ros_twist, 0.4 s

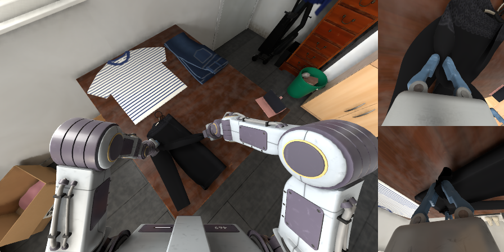R 408 -97 736, 18 14 -97, -92 -31 -22, 3. L 363 177 664, 32 -11 -94, 68 -66 31, 6. Base. Head 0 69. Camera 216 0 1329, 36 0 -93, 0 -100 0

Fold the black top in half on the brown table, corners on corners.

right_twist: {linear: {x: -0.008, y: -0.020, z: 0.035}, angular: {x: -0.04, y: -0.23, z: -0.11}}
right_gripper: {position: 0.002}
left_twist: {linear: {x: 0.000, y: 0.000, z: 0.000}, angular: {x: 0.00, y: 0.00, z: 0.00}}
left_gripper: {position: 0.007}
cmd_vel: {linear: {x: 0.000, y: 0.000}, angular: {z: 0.000}}
head: {pan: 0.00, tilt: 0.00}
